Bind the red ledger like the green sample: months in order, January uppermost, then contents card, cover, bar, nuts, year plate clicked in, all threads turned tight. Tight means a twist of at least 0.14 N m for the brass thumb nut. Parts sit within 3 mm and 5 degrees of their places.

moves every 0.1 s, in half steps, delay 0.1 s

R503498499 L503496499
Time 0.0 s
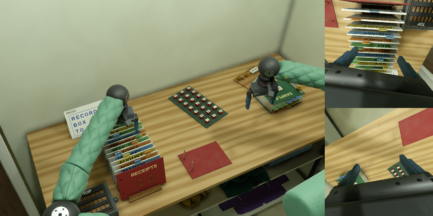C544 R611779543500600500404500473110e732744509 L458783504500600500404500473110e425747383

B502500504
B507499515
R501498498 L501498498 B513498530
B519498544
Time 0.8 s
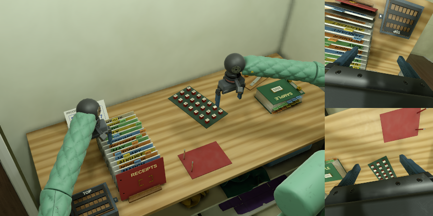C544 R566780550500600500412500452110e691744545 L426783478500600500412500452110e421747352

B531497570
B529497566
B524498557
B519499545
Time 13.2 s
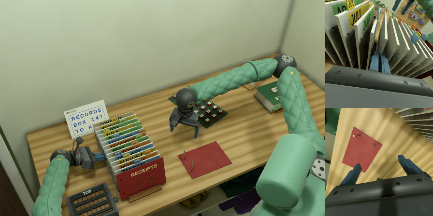C544 R526808519500600500414500552104e641748573 L440821503588533534542479412005e418756368

R523560440499584502500
R520548454499566502500e482514501
R513532469500546500500e484508502
R509520478500530500500
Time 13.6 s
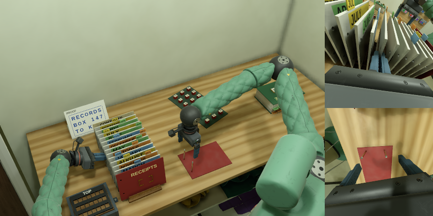C544 R530819509500600501450500587104e638750573 L440821503588533534542479412005e418756368

R506510485500518500500
R506504492500510500500
hold
hold
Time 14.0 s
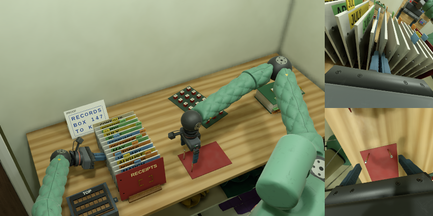C544 R531821507500600501458500591104e637751573 L440821503588533534542479412005e418756368

hold
hold
R503498499
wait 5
R504496500
hold
hold
hold
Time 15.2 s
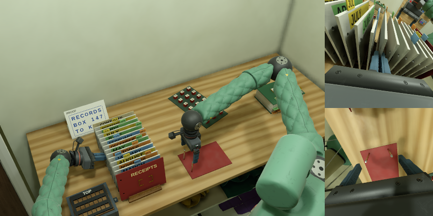C544 R531821507500600500458500591104e637751573 L440821503588533534542479412005e418756368

R501516498500502500500
R499534497
R499542497
R501538498
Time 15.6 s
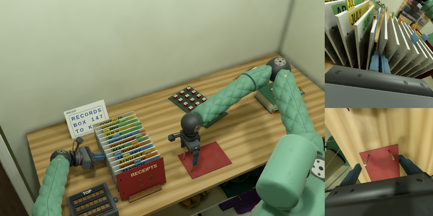C544 R531827507500600500459500591104e636754574 L440821503588533534542479412005e418756368

R503528499
R503520499
R503510499
R503504499
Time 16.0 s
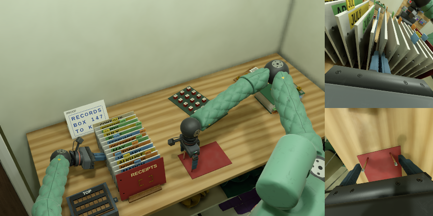C544 R531832507500600500459500591104e635757574 L440821503588533534542479412005e418756368

hold
hold
hold
R503498499499500502460
R503498499499500502460
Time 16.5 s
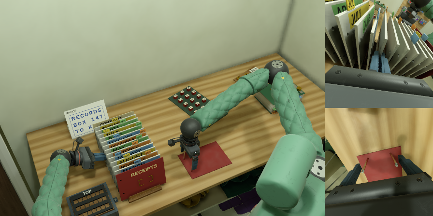C544 R531833507500600500459500591098e635757574 L440821503588533534542479412005e418756368

R502498501500500500460
R502498501500500500490
R503486499500500500490e494490498
R503466499500500500490e496482498 Le503504519
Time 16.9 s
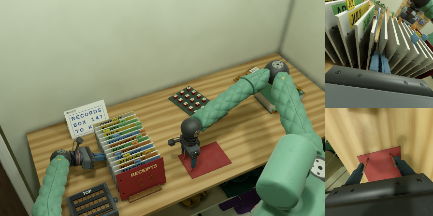C544 R531832507500600500459500591083e636756574 L440821503588533534542479412005e418756368

R507458503500500500490
R519466510501500498500
R537480525
R560488538500502500500
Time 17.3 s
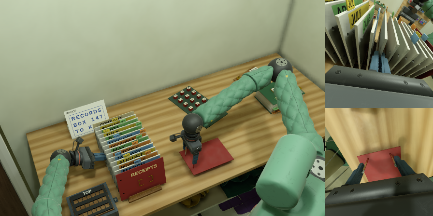C544 R534826509500600500459500591083e641754574 L440821503588533534542479412005e418755369

R580494552500504500500e606512497
R594496560501504498500e615516490
R595496562e617518485
R593498561501504498500e618520478
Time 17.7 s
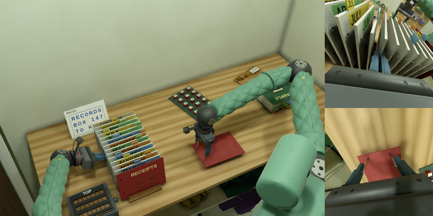C544 R552825521500600500461500592083e667757572 L440821504588534534542479412005e418755369

R594498564e621522471
R594498564501504498500e619524466
R593496563e612522461
R594494564501504498500
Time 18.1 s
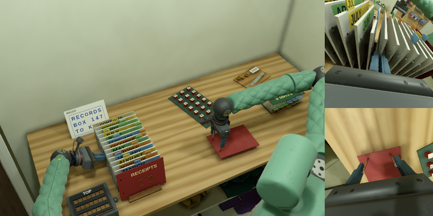C544 R572826535499600500463500593083e695761563 L440821504588533534542479412005e418756369

R593496561501504498500
R593496561501504498500
R593496561
R589496557501504498500
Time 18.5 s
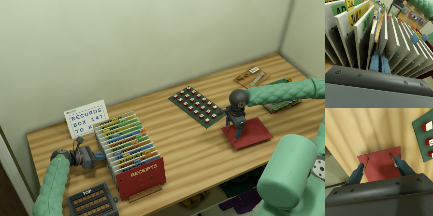C544 R592826548499600500465500594083e718768551 L440821504588533534542479412005e418756369

R573498548
R553500533
R533508520
R514524508
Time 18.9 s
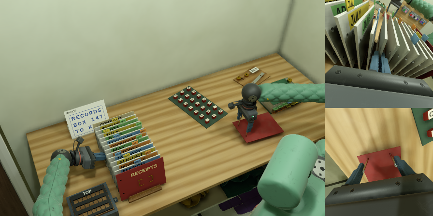C544 R604827556499600500466500594083e730772542 L440821504588533534542479412005e418756369

R504530502 L499496497
R499522497
R499510497
hold
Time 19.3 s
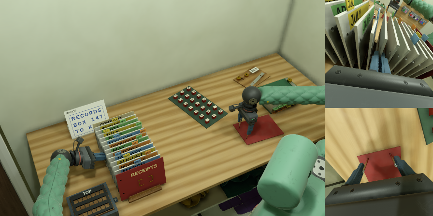C544 R604832557500600500466500594083e730772542 L440821504588533534542479412005e418756369

hold
hold
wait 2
R498496495
hold
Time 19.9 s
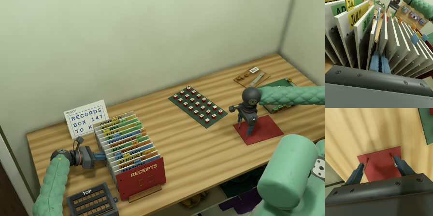C544 R604833557500600500466500594083e730772542 L440821504588534534542479412005e418756369

hold
hold
R501496498500500500519 L498474499
R501492498 L497446503
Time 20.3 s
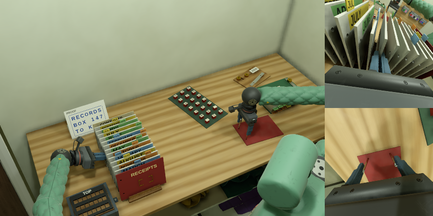C544 R604833557500600500466500594083e730772542 L440820504588534534542479412005e418755369

R502472496 L496416509e506468511
R502452496 L495398513e508460517
R500446500500504500500 L492386514e509460515
R501448503500510500500 L489382515e510460517
